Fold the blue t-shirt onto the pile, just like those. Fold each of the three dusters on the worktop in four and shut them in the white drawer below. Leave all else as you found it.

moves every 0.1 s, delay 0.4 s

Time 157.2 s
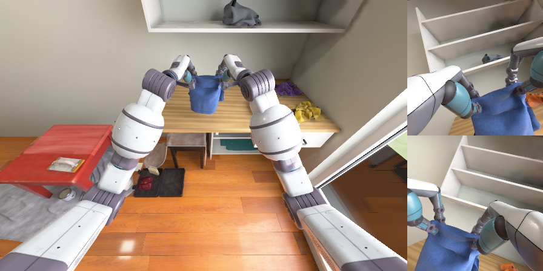C546 R520566412467567567500429571002t521541654i528563655m506563655e588626286 L489567412535567566500570429003t522459654i531437655m507436655e415624291 E500546

Lt503464486 B506463501
B507462501
B507462501
R500501501 B507464501
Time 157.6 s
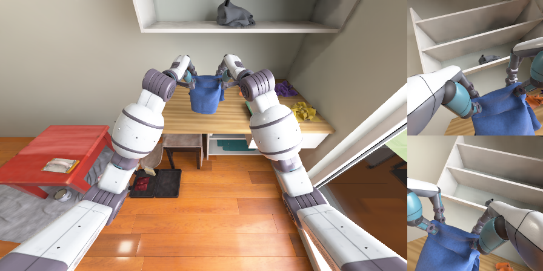C546 R520566412466567566500429571002t521541654i528563655m506563655e587626286 L489567412535567566500570429003t522460654i531437655m507436655e414624290 E500546

B507465501
B506468501
B505471501
B504476501
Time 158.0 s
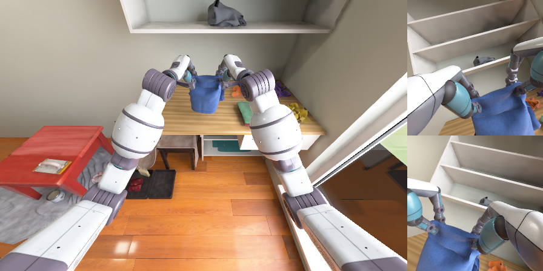C546 R520566412466567567500429571002t521541654i528563655m506563655e587626286 L489567412535567566500570429003t522460654i531437655m507436655e414624291 E500546

B504481500
B503486500
B502492500
hold
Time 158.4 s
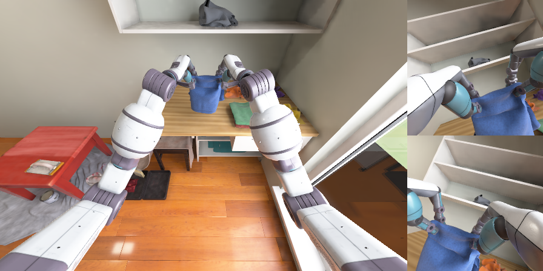C546 R520566412466567566500429571002t521541654i528563655m506563655e587626286 L489567412534567566500570429003t522460654i531437655m507436655e414624290 E500546

hold
hold
hold
hold
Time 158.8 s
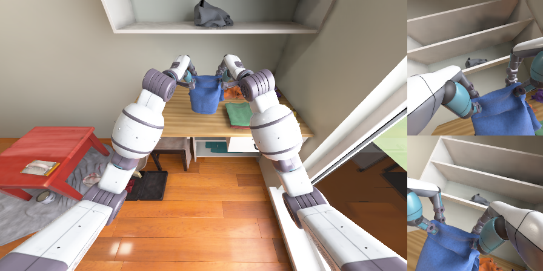C546 R520566412466567566500429571002t521541654i528563655m506563655e587626286 L489567412534567566500570429003t522460654i531437655m507436655e414624290 E500546

hold
hold
R506498503 L506498503
R512496506 L513496506
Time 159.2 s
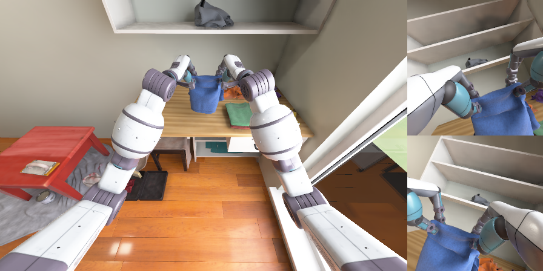C546 R520566412466567567500429571002t521541654i528563655m506563655e587626286 L489567412535567566500570429003t522460654i531437655m507436655e414624291 E500546

R518495509 L518494508
R520495510 L520493509
R521495511500499500500 L520494510
R521494512 L521494510500499500500
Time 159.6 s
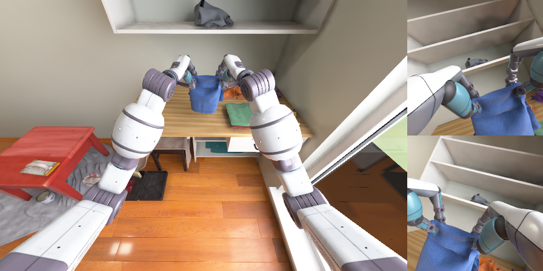C546 R521566412466567566500429571002t521541654i528563655m506563655e588626286 L490567413535567566500570429003t521460654i531437655m507436655e415624291 E500546

R523495513 L523494511e511488515
R524495514 L525494513e504483517
R525496515500500501500 L524493515e502481518
R525496516500499501500 L526494515e502479519
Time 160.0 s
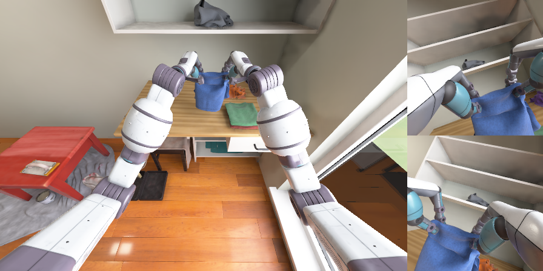C546 R529564416466567566500429571002t521541654i528563655m506563655e593622287 L498564417535567566500570429003t521460654i531437655m507436655e422622296 E500546

R526496516 L526495515501499500500e503478519
R527497517 L526496516e502477519
R526499517 L527498516e505477518
R527499519 L526498517e505475518
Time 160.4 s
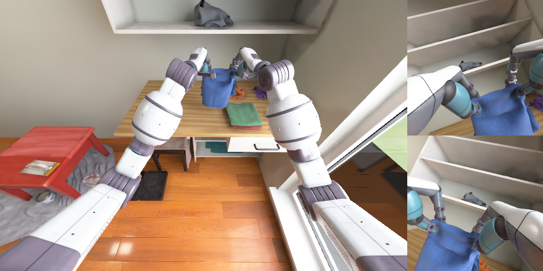C546 R538562422466567566500429571002t521541654i528563655m506563655e599618289 L508562422534567566500570429003t521460654i531437655m507436655e426616302 E500546

R527499520 L527498518e513479516
R529501521 L528500520e522485514
R530501522 L531501522e529488512
R531501524 L532501524
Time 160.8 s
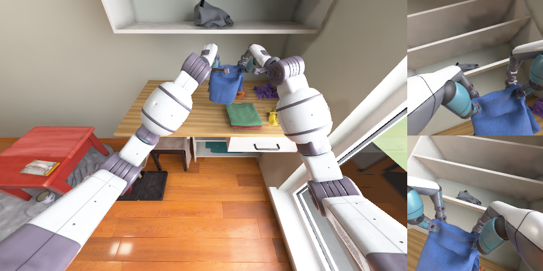C546 R549561429465567566499430571002t521541654i528563655m506563655e605613290 L518561429533566567501571429003t521460654i531437655m507436655e427607310 E500546

R531502524 L531501524
R529502523 L528503523
R525503521 L525503520
R521504519 L521504518
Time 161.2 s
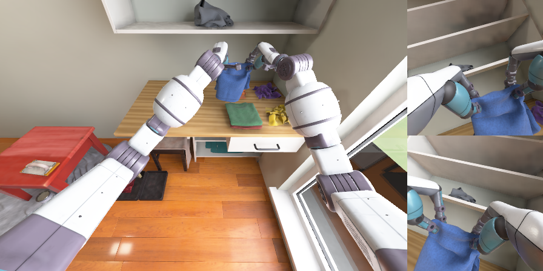C546 R561561437465567566499430571002t521541654i528563655m506563655e610606292 L530561437533567567501571429003t521459654i531437655m507436655e436599316 E500546

R515504516 L516504515
R511505512 L511504512
R506506508 L505506508
R502509505 L502510505e502500500
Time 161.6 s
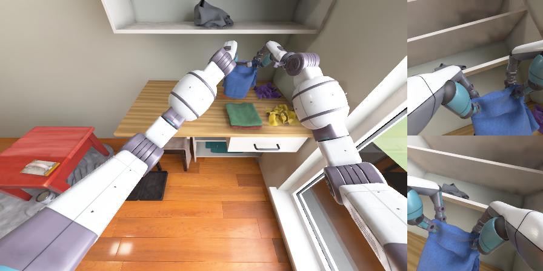C546 R573562447464567566499430571002t521541654i528563655m506563655e614599295 L542562446533567567501571429003t521459654i531437655m507436655e449594320 E500546

R500514503 L500514503
R500517502 L499517502
R500512501 L500513501
hold
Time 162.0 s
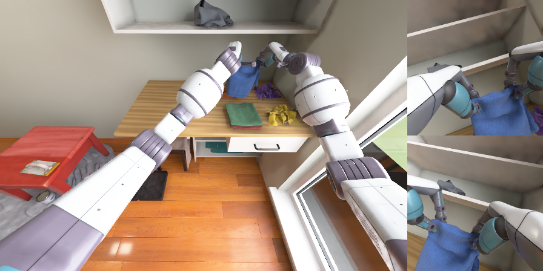C546 R578564452464566566499429571002t521541654i528563655m506563655e614596297 L548564452533566567501571429003t521459654i531437655m507435655e455591321 E500546

hold
hold
R500500500
hold
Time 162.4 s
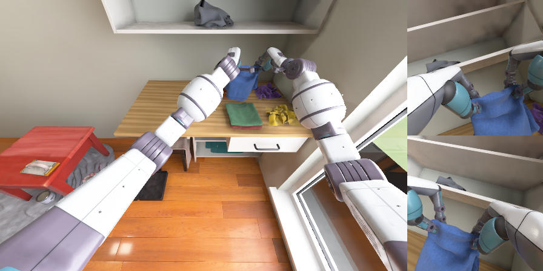C546 R579570453465567566499430571002t521541654i528563655m506563655e613598296 L548570453533566567501571429003t521460654i531437655m507435655e455593320 E500546

hold
R500500501 L499500500
hold
R499500500
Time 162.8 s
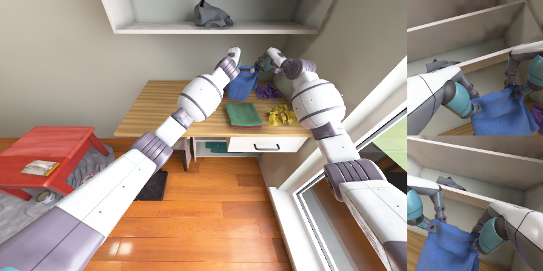C546 R579570453465566566499429571002t521541654i528563655m506563655e613598296 L548569453533566567501571430003t521460654i531438655m507435655e455593320 E500546

hold
hold
hold
hold
hold
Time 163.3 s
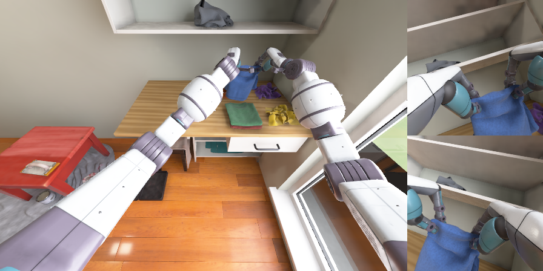C546 R578570454465566566499429571002t521541654i528563655m506563655e613598296 L547569453533566567501571430003t521459654i531438655m507435655e455593320 E500546

hold
hold
Re498502501
Re487509503
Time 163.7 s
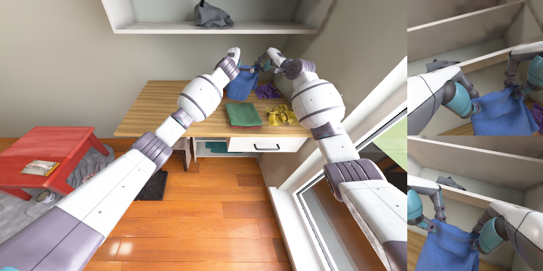C546 R578570454465566566499429571002t521541654i528563655m506563655e613598296 L547569453533566567501571430003t521459654i531438655m507435655e455593320 E500546

Re477515505
Re471516506
Re469515506
Re468513507
Re468512507
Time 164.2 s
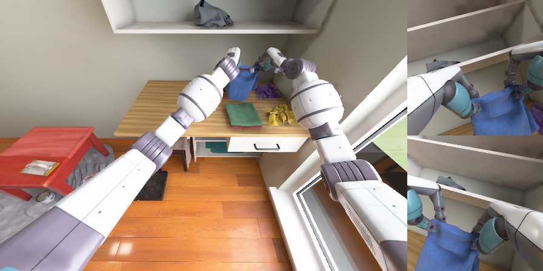C546 R578569454465566566499429571002t521541654i528563655m506563655e611600297 L547569453533566567501571429003t521459654i531438655m507435655e455593320 E500546

R500501500e467511508
Re469508508
hold
R500500500
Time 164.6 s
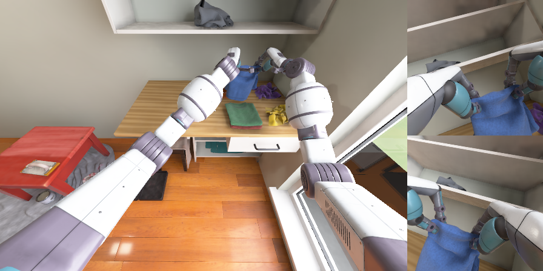C546 R578570454464566566499429571002t521541654i528563655m506563655e599606300 L547569453533566567501571430003t521459654i531438655m507435655e455593320 E500546

hold
R501500500
hold
hold
